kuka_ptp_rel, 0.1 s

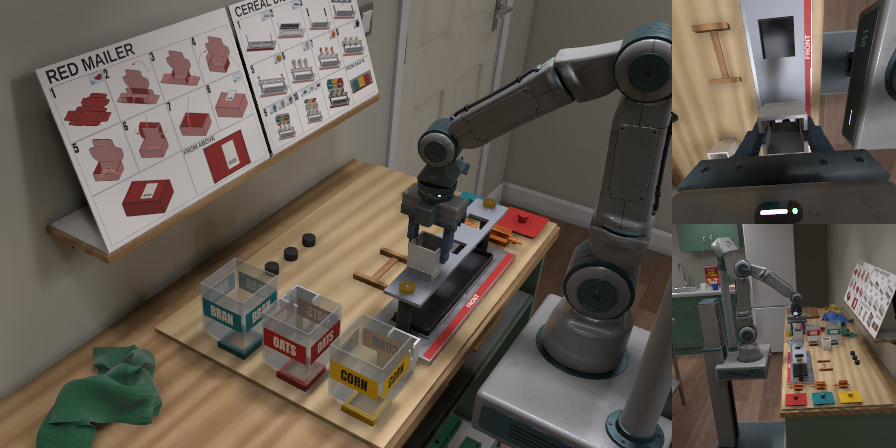R joints -10 -3 1 134 0 50 99, 363 57 192, 0 0 -100, -100 -2 0, 56. Torso joints 481. Base. Camera -115 1111 967, 46 -71 -54, -82 -57 4

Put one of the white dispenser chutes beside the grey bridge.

PTP_REL {A1 0.00, A2 0.81, A3 0.02, A4 0.61, A5 -0.01, A6 -1.40, A7 0.02}
GRIP(45.4)
